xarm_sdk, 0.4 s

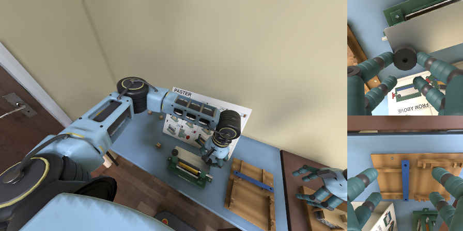R 456 -325 141, 0 24 -97, -100 0 0, 66, tips 19 -41 131, 19 41 131, -19 41 131, -19 -41 131. L 402 4 146, 0 1 -100, 33 94 0, 24, tips 18 20 132, 19 -21 132, -19 -19 131, -19 19 131. Base. Camera 125 37 635, 62 34 -71, 48 -88 0
right.set_servo_cartesian([455.8, -325.1, 141.4, -179.8, 14.1, -90.2])
right.set_gripper_position(503)
right.move_thumb(18.7, -41.2, 130.7)
right.move_index(18.6, 41.0, 131.0)
right.move_middle(-18.6, 41.3, 131.1)
right.move_ring(-18.6, -41.2, 131.0)
left.set_servo_cartesian([402.2, 4.1, 146.2, 179.8, -0.3, 160.7])
left.set_gripper_position(186)
left.move_thumb(18.4, 19.9, 131.6)
left.move_index(18.6, -20.7, 131.5)
left.move_middle(-18.6, -18.7, 131.4)
left.move_ring(-18.6, 18.8, 131.2)
base.move(0.0, 0.0, 0.0)

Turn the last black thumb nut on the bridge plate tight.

right.set_gripper_position(506)
right.move_thumb(18.7, -41.3, 130.7)
right.move_index(18.6, 40.9, 131.1)
right.move_middle(-18.6, 41.5, 131.2)
right.move_ring(-18.6, -41.7, 131.0)
left.set_servo_cartesian([396.2, -5.6, 146.2, 179.8, 0.0, 126.9])
left.set_gripper_position(49)
left.move_thumb(18.5, -6.2, 117.8)
left.move_index(18.6, 17.7, 108.9)
left.move_middle(-18.6, 18.1, 108.7)
left.move_ring(-18.6, -18.0, 109.5)
